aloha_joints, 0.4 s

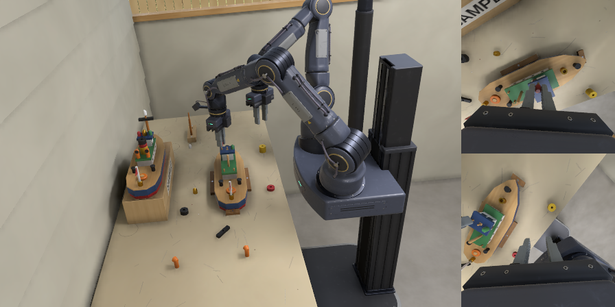R joints -13 -4 1 131 -22 60 76, 282 -200 196, 0 1 -100, -76 -65 0, 32. L joints -43 54 -3 75 -13 65 18, 448 -121 152, 0 0 -100, -50 -87 0, 13. Torso joints 507. Base. Camera 422 1259 914, 0 -86 -51, -100 5 -8
[-0.759, 0.947, -0.058, 1.308, -0.235, 1.131, 0.322, 0.11, -0.235, -0.069, 0.017, 2.279, -0.388, 1.051, 1.335, 0.29, 0.507, 0.000, 0.000, 0.000]

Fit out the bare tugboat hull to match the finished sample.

[-0.755, 0.959, -0.059, 1.325, -0.238, 1.102, 0.325, 0.00, -0.235, -0.069, 0.017, 2.279, -0.388, 1.051, 1.335, 0.29, 0.507, 0.000, 0.000, 0.000]
